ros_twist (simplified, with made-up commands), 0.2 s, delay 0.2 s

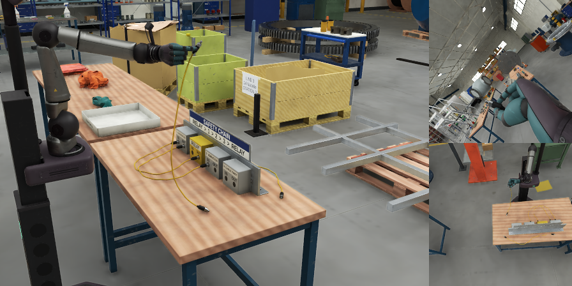R 501 -273 639, 88 -47 4, -48 -87 12, 2, tips 15 35 124, 15 60 125, 7 45 62, -10 43 56, -22 42 51. Base. Camera -187 -1751 915, 43 83 -37, 89 -46 0

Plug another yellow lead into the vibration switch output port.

twist: {linear: {x: 0.012, y: 0.132, z: -0.194}, angular: {x: -0.04, y: 0.40, z: 0.39}}
gripper: {position: 0.000}
thumb: {thumb_x: 0.000, thumb_y: 0.000, thumb_z: 0.000}
index: {index_x: 0.000, index_y: 0.000, index_z: 0.000}
middle: {middle_x: 0.000, middle_y: 0.000, middle_z: 0.000}
ring: {ring_x: 0.000, ring_y: 0.000, ring_z: 0.000}
little: {little_x: 0.000, little_y: 0.000, little_z: 0.000}
cmd_vel: {linear: {x: 0.000, y: 0.000}, angular: {z: 0.00}}
